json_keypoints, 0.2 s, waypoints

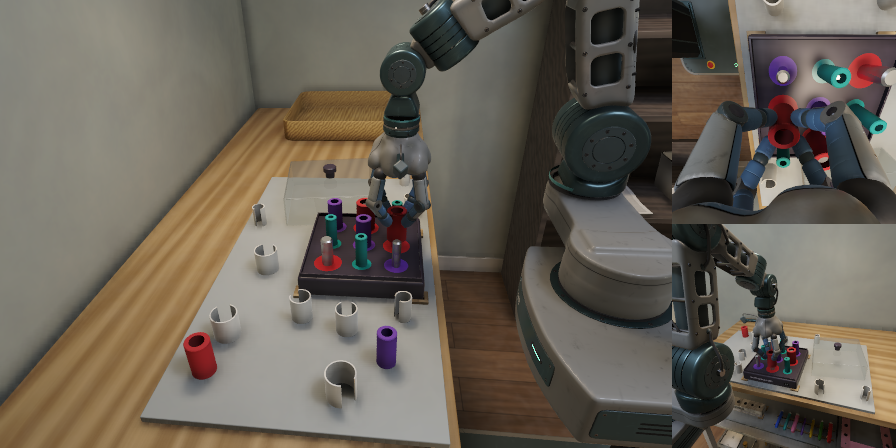R 362 -193 127, 1 -1 -100, 71 -70 1, 32, tips 0 -25 157, 25 0 157, 0 26 158, -26 0 157. Base. Camera 370 536 552, 12 -84 -52, -99 -12 -4
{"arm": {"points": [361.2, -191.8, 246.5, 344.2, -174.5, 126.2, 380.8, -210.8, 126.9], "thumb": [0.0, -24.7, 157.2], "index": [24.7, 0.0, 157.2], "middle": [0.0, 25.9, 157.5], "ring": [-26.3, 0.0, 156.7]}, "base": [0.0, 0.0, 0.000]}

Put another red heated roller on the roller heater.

{"arm": {"points": [359.6, -192.0, 232.5, 348.5, -180.0, 112.2, 374.5, -205.8, 112.8], "thumb": [0.0, -15.8, 153.6], "index": [12.6, 0.0, 151.9], "middle": [0.0, 11.8, 152.0], "ring": [-15.3, 0.0, 151.8]}}
